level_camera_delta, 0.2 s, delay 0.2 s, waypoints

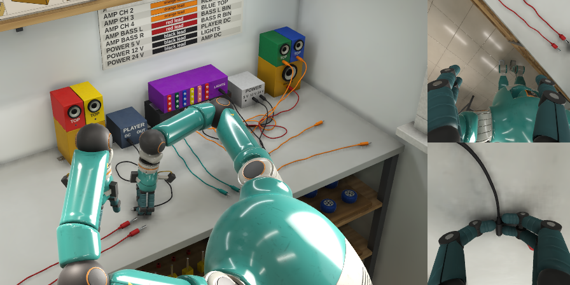R -193 1231 1466, -17 98 -5, 28 0 -96, 8, tips 0 -13 130, 12 13 130, -12 12 131. L -233 974 1095, 0 100 0, 28 0 96, 126, tips 0 75 145, 12 -74 147, -12 -74 147. Base. Camera 1231, 1 56 83, 100 -2 0

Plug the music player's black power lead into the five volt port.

R500500501500500500499t500498500i500493500m500500500 L500500501 B500500500
